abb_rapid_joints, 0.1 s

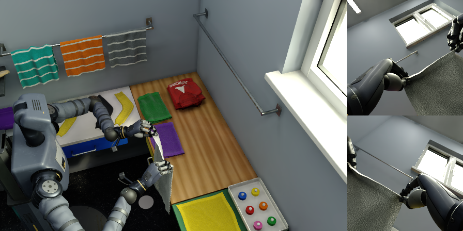R joints 63 66 -76 125 -44 -40 115, 586 -173 1087, 86 35 -37, 35 14 93, 0, tips 16 36 125, 21 49 125, 9 51 126, -13 47 122, -28 49 109. L joints 56 37 -73 124 -36 -62 86, 575 30 1076, 89 -27 -37, -36 11 -93, 0, tips 15 -41 125, 21 -53 126, 3 -49 126, -12 -47 122, -28 -49 109. Torso joints 650. Base. Camera 378 -1082 2397, 18 67 -73, 96 -26 -1
T_ROB_R: MoveAbsJ [62.6,66.4,-76.0,124.8,-43.7,-39.5,114.6], vmax, fine, tool0;
T_ROB_R: g_MoveTo 0.0;
T_ROB_R: Set_thumb [15.5,35.9,125.1];
T_ROB_R: Set_index [21.2,49.3,125.3];
T_ROB_R: Set_middle [8.5,50.6,126.1];
T_ROB_R: Set_ring [-12.6,47.1,121.8];
T_ROB_R: Set_little [-28.1,49.0,109.4];
T_ROB_L: MoveAbsJ [56.4,36.9,-73.0,124.2,-36.1,-62.2,85.8], vmax, fine, tool0;
T_ROB_L: g_MoveTo 0.0;
T_ROB_L: Set_thumb [15.2,-41.5,124.7];
T_ROB_L: Set_index [21.2,-53.0,126.3];
T_ROB_L: Set_middle [2.9,-48.8,126.1];
T_ROB_L: Set_ring [-12.5,-47.1,121.7];
T_ROB_L: Set_little [-27.9,-49.5,109.3];
Set_torso [650.0];
Set_base [0.0,0.0,0.0];

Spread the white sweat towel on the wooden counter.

T_ROB_R: MoveAbsJ [62.6,66.3,-76.3,124.7,-43.1,-39.4,114.1], vmax, fine, tool0;
T_ROB_R: Set_thumb [20.4,78.2,101.3];
T_ROB_R: Set_index [18.3,26.5,113.6];
T_ROB_R: Set_middle [4.7,38.1,119.3];
T_ROB_R: Set_little [-27.9,49.6,109.4];
T_ROB_L: MoveAbsJ [56.3,37.0,-73.1,124.1,-35.6,-62.1,85.6], vmax, fine, tool0;
T_ROB_L: Set_thumb [20.2,-81.8,101.6];
T_ROB_L: Set_index [19.2,-28.8,114.1];
T_ROB_L: Set_middle [5.0,-35.1,117.8];
T_ROB_L: Set_ring [-12.5,-47.0,121.7];
T_ROB_L: Set_little [-27.8,-49.4,109.3];
Set_base [-0.1,0.0,0.0];
